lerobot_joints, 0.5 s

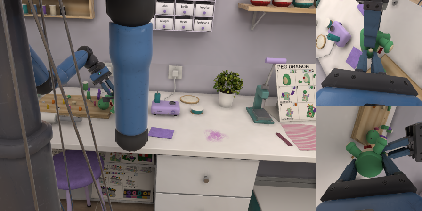R joints -20 -1 100 21 -45 50, 555 20 108, 67 51 -54, 25 54 81, 72. L joints -1 27 76 38 -101 51, 590 71 129, -3 -60 -80, -68 60 -43, 17. Torso joints 676. Base. Camera -530 -437 626, 88 21 -42, 25 -97 4
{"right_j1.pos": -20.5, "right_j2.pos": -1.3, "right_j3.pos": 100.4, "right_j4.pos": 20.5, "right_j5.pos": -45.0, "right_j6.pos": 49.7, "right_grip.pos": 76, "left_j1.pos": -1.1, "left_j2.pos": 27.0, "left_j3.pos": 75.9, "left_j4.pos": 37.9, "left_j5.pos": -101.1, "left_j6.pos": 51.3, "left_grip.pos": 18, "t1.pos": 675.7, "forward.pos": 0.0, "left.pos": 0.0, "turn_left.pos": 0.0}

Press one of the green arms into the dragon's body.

{"right_j1.pos": -20.5, "right_j2.pos": -1.3, "right_j3.pos": 100.5, "right_j4.pos": 20.9, "right_j5.pos": -44.5, "right_j6.pos": 49.5, "right_grip.pos": 65, "left_j1.pos": -2.1, "left_j2.pos": 26.3, "left_j3.pos": 75.4, "left_j4.pos": 38.3, "left_j5.pos": -100.0, "left_j6.pos": 51.2, "left_grip.pos": 0, "t1.pos": 675.8, "forward.pos": -0.1, "left.pos": 0.0, "turn_left.pos": 0.0}
